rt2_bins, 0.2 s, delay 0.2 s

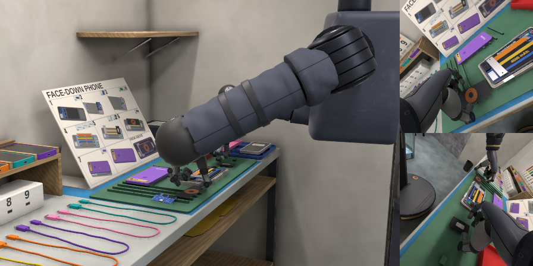R 419 -332 873, 0 0 -100, 8 100 0, 23, tips 16 20 106, 16 73 107, 6 44 74, -10 40 66, -22 39 60. L 437 -36 874, -1 0 -100, -99 14 1, 35, tips 15 -13 110, 16 -81 111, 7 -44 74, -10 -40 66, -22 -39 59. Base. Camera 54 1215 1291, 27 -94 -20, -96 -27 0

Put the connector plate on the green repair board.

0 129 138 139 128 128 127 214 128 128 128 128 127 128 128 128 128 128 128 128 128 128 128 129 133 141 128 128 128 163 128 128 128 128 128 128 128 128 128 128 128 128 128 128 128 128 128 128
